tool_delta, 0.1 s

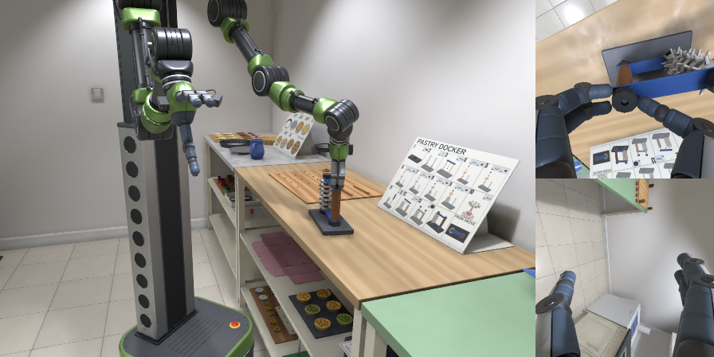R -125 107 675, 40 45 -80, 21 -89 -40, 126, tips 0 -75 146, 12 74 147, -12 74 147. L 220 332 1131, 0 100 0, 17 0 99, 28, tips 0 23 128, 12 -22 131, -12 -22 131. Base. Camera 482, 0 26 96, 100 -1 0

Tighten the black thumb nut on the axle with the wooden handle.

R500500500500500500500i500500500m500500500 L500500500500500524492t500496501i500505500m500505500 B500500500
